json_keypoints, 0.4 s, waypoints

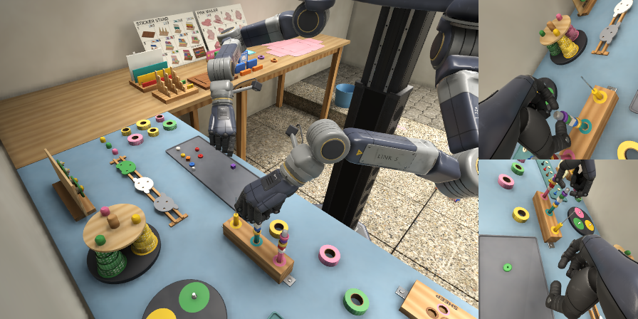R 472 -163 943, 2 2 -100, 63 78 3, 11, tips 17 28 106, 18 65 108, 7 43 74, -10 40 66, -21 39 60. L 585 72 943, 2 -1 -100, -86 51 -2, 10, tips 18 -29 106, 18 -64 108, 7 -43 74, -10 -41 66, -21 -39 59. Base. Camera 907 356 1444, -53 -58 -62, -74 67 0
{"right": {"points": [470.0, -165.6, 1062.6, 462.3, -174.9, 942.2, 481.7, -150.7, 943.0], "thumb": [17.3, 28.4, 106.5], "index": [17.7, 65.4, 108.2], "middle": [6.6, 43.4, 73.9], "ring": [-9.6, 40.2, 65.9], "little": [-21.0, 39.2, 59.6]}, "left": {"points": [582.1, 73.4, 1062.8, 571.9, 79.3, 942.5, 597.3, 64.1, 943.2], "thumb": [17.9, -29.2, 106.3], "index": [17.7, -64.2, 108.2], "middle": [6.5, -43.4, 74.4], "ring": [-9.5, -40.6, 66.2], "little": [-21.3, -39.1, 59.2]}, "base": [0.0, 0.0, 0.000]}

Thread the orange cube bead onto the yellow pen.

{"right": {"points": [470.0, -165.5, 1062.5, 462.1, -175.0, 942.1, 481.8, -150.5, 943.0], "thumb": [17.3, 28.6, 106.4], "middle": [6.6, 43.4, 74.0], "ring": [-9.7, 39.3, 64.9], "little": [-21.1, 39.0, 59.3]}, "left": {"points": [580.9, 72.4, 1063.4, 569.4, 69.4, 943.1, 598.0, 76.8, 943.8], "thumb": [17.9, -29.6, 106.4], "middle": [6.5, -43.6, 73.8], "ring": [-9.5, -40.7, 65.5], "little": [-21.2, -39.2, 58.8]}, "base": [0.1, 0.2, 0.000]}
